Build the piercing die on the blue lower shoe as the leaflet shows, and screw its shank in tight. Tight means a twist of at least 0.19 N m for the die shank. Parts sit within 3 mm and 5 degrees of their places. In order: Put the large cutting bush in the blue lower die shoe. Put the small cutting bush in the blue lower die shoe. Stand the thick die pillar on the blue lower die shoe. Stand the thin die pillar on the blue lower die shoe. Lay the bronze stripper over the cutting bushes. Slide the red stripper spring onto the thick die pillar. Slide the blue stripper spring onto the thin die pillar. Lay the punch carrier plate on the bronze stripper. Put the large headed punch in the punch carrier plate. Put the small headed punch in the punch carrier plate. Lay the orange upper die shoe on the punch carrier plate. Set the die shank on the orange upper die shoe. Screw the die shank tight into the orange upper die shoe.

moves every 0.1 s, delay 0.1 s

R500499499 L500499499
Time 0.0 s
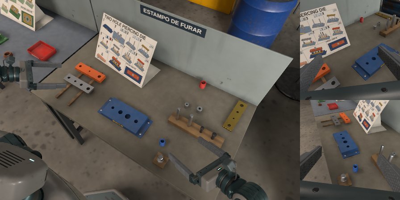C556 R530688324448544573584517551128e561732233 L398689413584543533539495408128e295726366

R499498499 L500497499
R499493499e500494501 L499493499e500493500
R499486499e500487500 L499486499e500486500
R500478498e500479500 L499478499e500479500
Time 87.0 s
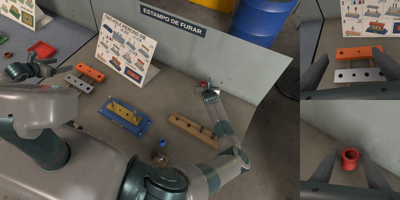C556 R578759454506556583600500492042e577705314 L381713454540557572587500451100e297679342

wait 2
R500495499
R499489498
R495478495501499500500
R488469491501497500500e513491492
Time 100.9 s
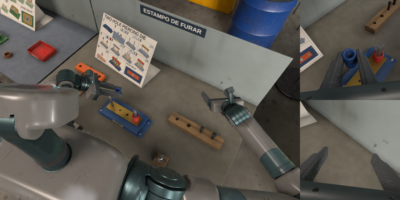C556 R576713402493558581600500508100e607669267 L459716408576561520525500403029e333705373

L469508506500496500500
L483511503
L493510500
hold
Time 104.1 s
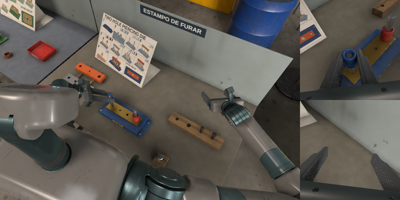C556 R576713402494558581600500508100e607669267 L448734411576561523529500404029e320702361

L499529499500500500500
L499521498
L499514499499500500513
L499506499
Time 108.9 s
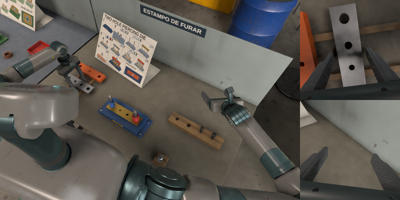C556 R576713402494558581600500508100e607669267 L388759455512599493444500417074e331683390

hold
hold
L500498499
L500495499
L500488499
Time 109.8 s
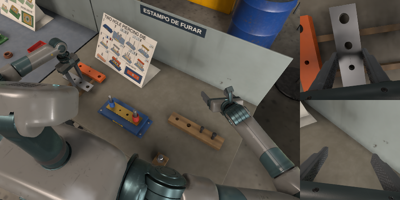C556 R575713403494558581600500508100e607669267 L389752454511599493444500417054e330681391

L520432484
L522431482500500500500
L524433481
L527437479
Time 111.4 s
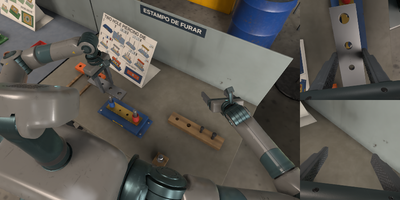C556 R576713402494558581600500508100e607669267 L447713410511599493445500417054e355668411

L541516467e542514507
L530519474e532517502
L517516485e518514499
L507512493e507510498
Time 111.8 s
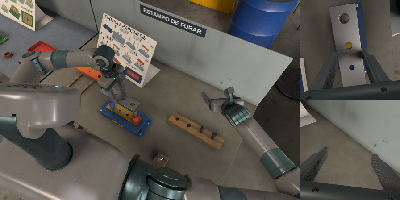C556 R576713402494558581600500508100e607669267 L461720400511599493444500417054e371672414

L501505497500499500500e501505499
L498500499500499500500e500501500
Le500498501
hold
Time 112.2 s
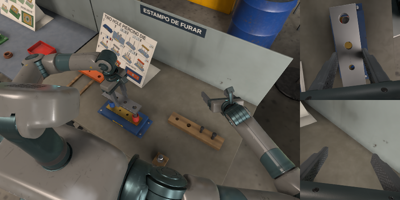C556 R576713402494558581600500508100e607669267 L462724399511599493445500416054e373675413

hold
L499499499
L498503499
L498506499500501499500
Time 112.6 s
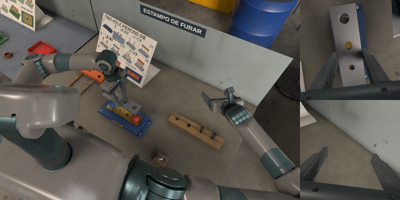C556 R576713402494558581600500508100e607669267 L462724399511599493445500416054e372675413

L498507499
L498505499
L499503499
hold
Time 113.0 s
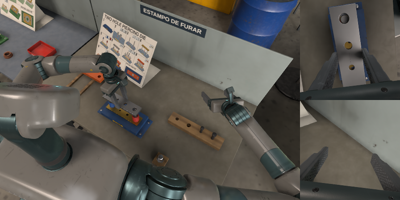C556 R576713402494558581600500508100e607669267 L462728399512599492444500417054e371677412

hold
hold
L498499499
L498504499
L498511499
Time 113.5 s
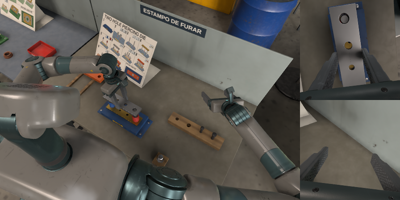C556 R576713402494558581600500508100e607669267 L462729399512599492444500417054e371678412

L498516499
L498517499
L498515499
L499509499500500500500
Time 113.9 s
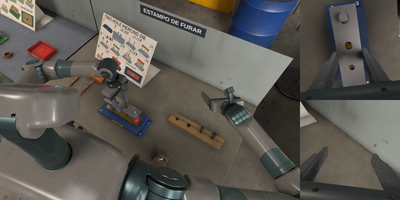C556 R576713402494558581600500508100e607669267 L462736399512599492444500417054e370681410

L499507498500500501512
L499502499
L498501499
hold
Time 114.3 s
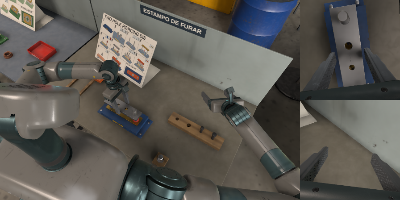C556 R576713402494558581600500508100e607669267 L462738398511599493444500417066e371683409

hold
hold
hold
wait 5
R499501491500499500500 L498494499
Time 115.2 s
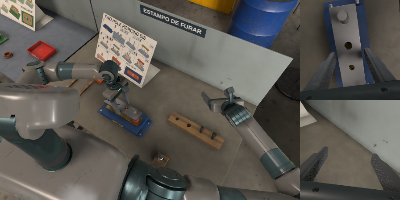C556 R576713402494558581600500508100e607669267 L462739398511599492444500417066e371683409

R500504481499498500500 L498486500500499499500
R501509463497496499500 L495474504499497498500
R502513448495494499500 L492464508498493496503
R503515436494493499500 L486457518496486492500
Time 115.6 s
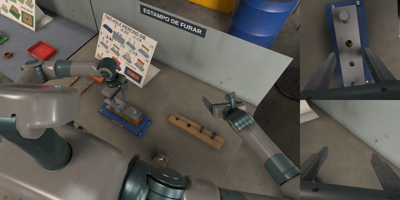C556 R576715394491559580599500511100e607666262 L461733399512599492446500416066e370681410

R503517429494492499500 L480456527495480489516
R503517427493491499500 L475463536494475485500
R502518429493491499500 L472472541495472483515
R502521440494492499500 L471484544496470482500
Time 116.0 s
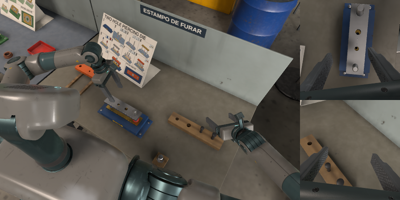C556 R578722370485565574598500521100e608647246 L455719409528596491469501405095e356675409

R500523454495493499500 L471491545497470482503
R499522473496495499500 L471496546499470482500
R498518487 L471496547501470481500
L470497548503470481500
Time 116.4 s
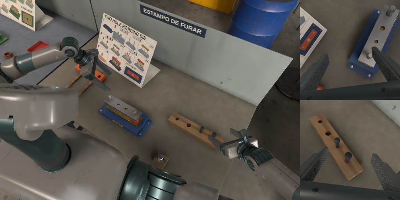C556 R579730355480570569596500528100e606635239 L445716425550587503505500400100e335674398

R498504498 L469496548505470482500
L468496548506470483500
L467495548508470483500
L468496547509471484500
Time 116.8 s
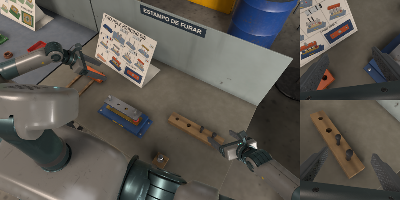C556 R578732354480570568596500528100e607636240 L434715443562574528541500409100e319673385

L470496543510473486500e483504477
L476497533508479489500
L483497523506485493500
L491498512504491496500
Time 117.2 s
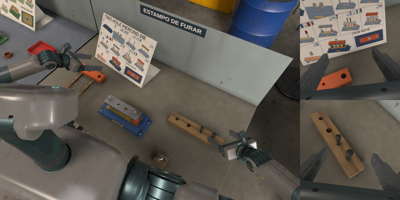C556 R578732354480570568596500528100e607636240 L424713457560560553567499425100e312673376

L496499505
hold
hold
hold
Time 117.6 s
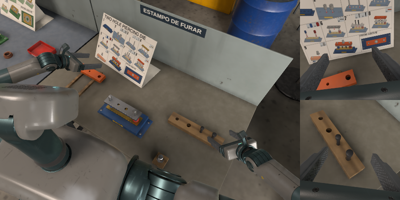C556 R578732355480570568596500528100e607636240 L422713460558557558571500429100e312675374

hold
hold
L501499499
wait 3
R498503503500500500483
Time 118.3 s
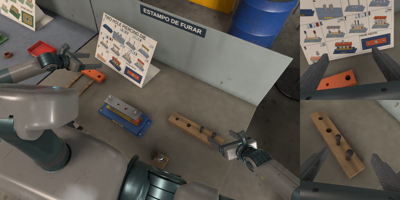C556 R578732355480570568596500528100e607636240 L423713460558557558571500429100e312675375

R497508507500499500460
R496515514500499500465
R495520517500500499484
R495522517
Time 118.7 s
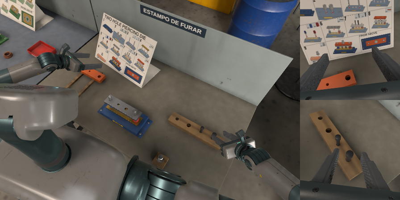C556 R578734357479570568596500529050e607641241 L423713460558557558571500429100e312675375

R495520514
R497515509500500500500
R497510506
hold
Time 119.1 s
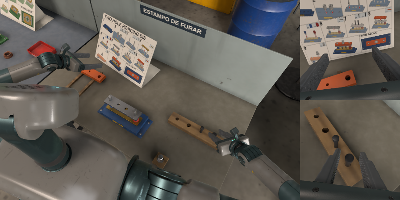C556 R576742363480570568596500529044e607651245 L423713460558557558571500429100e312675375

hold
hold
hold
R500499499500500500465
hold
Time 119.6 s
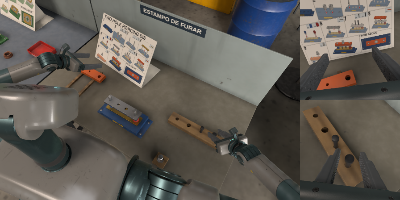C556 R576743363479570568596500529044e607653246 L423713460558557558571500429100e312675375

hold
hold
R499497499
R499493499
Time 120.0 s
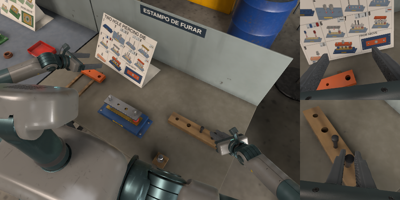C556 R576743363479570568596500529020e607653246 L423713460558557558571500429100e312675375

R499484499
R499475499
R497464500500499500500
R492454501500498500500
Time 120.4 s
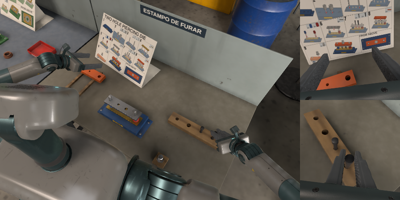C556 R576739363480570568596500529021e607650245 L423713460558557558571500429100e312675375

R485446504500496500500
R476442507500494500500
R469439510501492500500
R464437512501491500500
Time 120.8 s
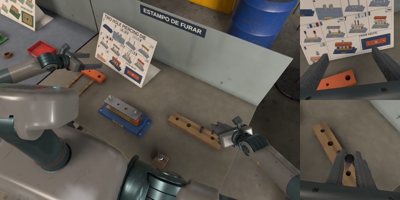C556 R572721365477571567595500533021e608642243 L423713460558557558571500429100e312675375

R461440513501491500500
R457444514500490500500
R452454517500488501500e506529535
R446467521500486501500e505539551
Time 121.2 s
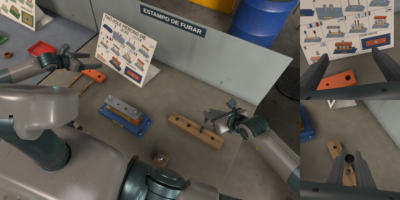C556 R559700370470571564591499542021e608644247 L423713460558557558571500429100e312675375

R439481524501484501500e502545563
R433492525501484500500e497548573
R430497523501483500500
R428498520500483500500
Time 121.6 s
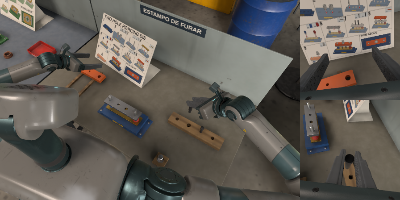C556 R539692378459571557581500558021e609659267 L423713460558557558571500429100e312675375

R427498517500483501500
R426498515500484501500
R426500514501484500500
R427501513501484500500e467520574
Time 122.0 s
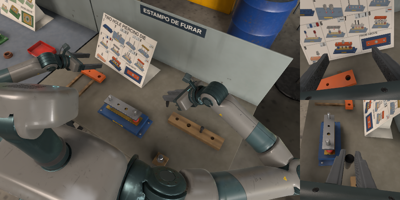C556 R513692385448571548568501574021e604672295 L423713460558557558571500429100e312675375

R429506512500484500500e465518568
R433513512500484500500
R437523513500485501500
R441531513501486501500
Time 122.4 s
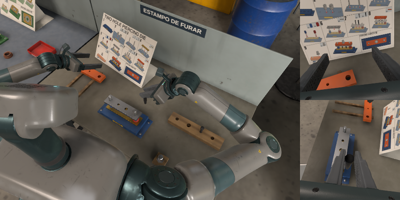C556 R487694390440571536552500586021e591679320 L422713460558557558571500429100e312675375

R449537512501487501500
R460537509501489500500
R474533505500492500500
R487524502500495500500
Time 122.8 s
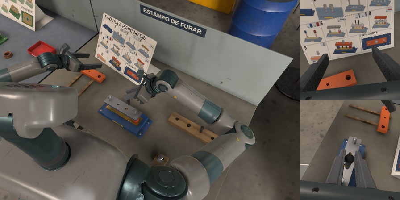C556 R468707395434570526536500593021e578689332 L422713460558557558571500429100e312675375

R495515500
hold
hold
hold
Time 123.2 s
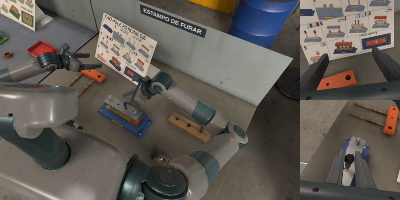C556 R464714396433570523532500595021e575692333 L422713460558557558571500429100e312675375

R501499498
hold
R502499498
R503499498
hold
R502499498
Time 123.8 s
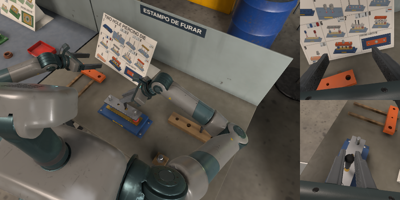C556 R465714396433570523532500595021e575692332 L422713460558557558571500429100e312675375

hold
hold
R500502498
R500506498
R500510498501500500500
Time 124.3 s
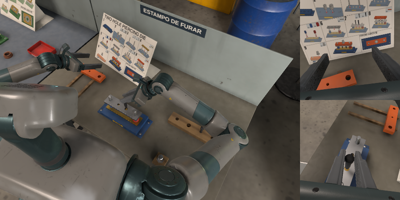C556 R465714396433571523532500595021e575693332 L422713460558557558571500429100e312675375

R501513498
R501515498
R501515499
R501514499
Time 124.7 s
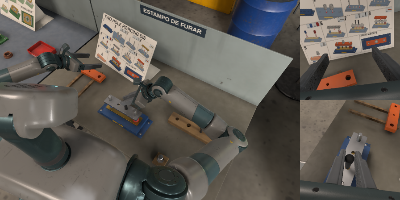C556 R465719396433570523532500595021e575695330 L422713460558557558571500429100e312675375

R501512499
R501509499
R501506499
hold
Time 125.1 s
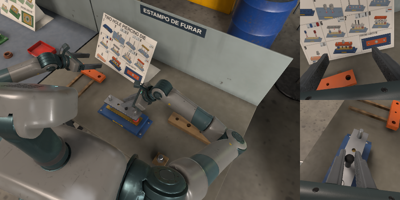C556 R465724396433570523532500595021e574697328 L422713460558557558571500429100e312675375

hold
hold
R500505498
R500511498
R500519498
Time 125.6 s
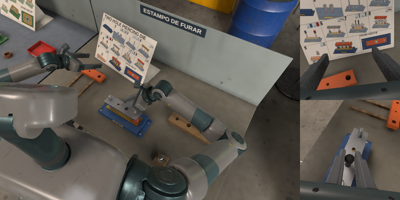C556 R465725396433570523532500595021e574698328 L422713460558557558571500429100e312675375

R501522498
R501519498
R501513498499500500513
R501506498499500500500
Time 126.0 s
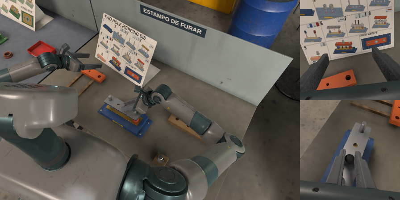C556 R465732396433570523532500595021e573701325 L422713460558557558571500429100e312675375

hold
hold
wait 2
R500493499
R501486499
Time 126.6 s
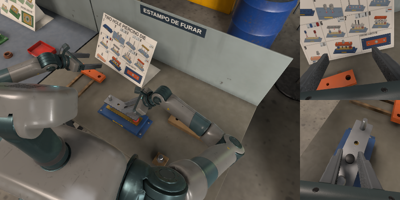C556 R465734396433570523532501595034e573702325 L422713460558557558571500429100e312675375

R506475497501501500500
R514466494500503500500
R527459489500506501500e526478490
R540457485500509501514
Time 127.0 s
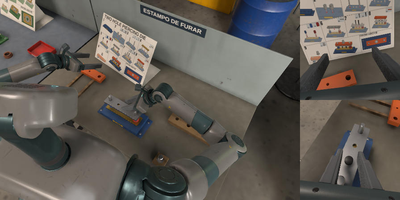C556 R467727395433570524534500594034e575699325 L422713460558557558571500429100e312675375

R552460481501512502500
R560466478501513502535
R565476476501514502500
R569485475501515502521
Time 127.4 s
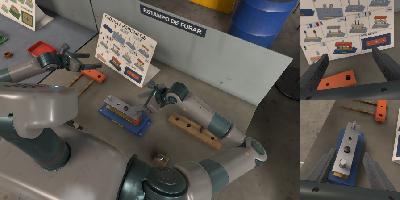C556 R483713389436569533546500589078e588690314 L423713460558557558571500429100e312675375

R571493475501515502500
R573497475501516502500e532464419
R573499475501516502500e527457418
R574499475502516501500
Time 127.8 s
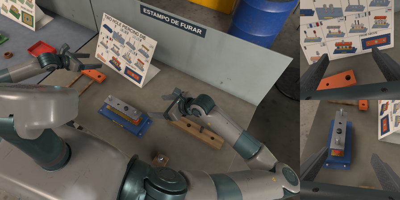C556 R508709381442567546562500579099e602680287 L423713460558557558571500429100e312675375

R573500474502516501500
R573502474502516501500
R570509474501516501500
R567518476501515501500
